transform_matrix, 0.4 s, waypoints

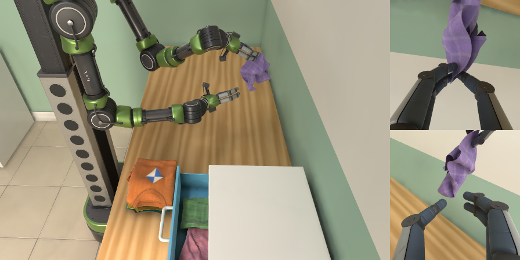R 593 -15 1010, 88 45 11, 34 -79 51, 31, tips 0 -24 145, 12 24 146, -12 24 146. L 672 36 1161, 86 10 -50, -12 99 -2, 0, tips 0 7 147, 12 -4 147, -12 -5 148. Base. Camera 470 -1089 1765, -3 74 -67, 100 3 -1
right matrix: -0.316 0.343 0.885 0.593 0.412 -0.790 0.454 -0.015 0.855 0.507 0.108 1.010; gripper: 0.031; thumb: 0.000 -0.024 0.145; index: 0.012 0.024 0.146; middle: -0.012 0.024 0.146
left matrix: -0.495 -0.123 0.860 0.672 -0.081 0.992 0.095 0.036 -0.865 -0.023 -0.501 1.161; gripper: 0.000; thumb: 0.000 0.007 0.147; index: 0.012 -0.004 0.147; middle: -0.012 -0.005 0.148
base: 0.000 0.000 0.000

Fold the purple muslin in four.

right matrix: -0.425 0.175 0.888 0.597 0.462 -0.802 0.379 0.007 0.778 0.572 0.260 1.032; thumb: 0.000 -0.025 0.145
left matrix: -0.483 -0.230 0.845 0.672 -0.135 0.973 0.188 0.036 -0.865 -0.023 -0.501 1.161; thumb: 0.000 -0.020 0.131; index: 0.012 0.016 0.137; middle: -0.012 0.018 0.136
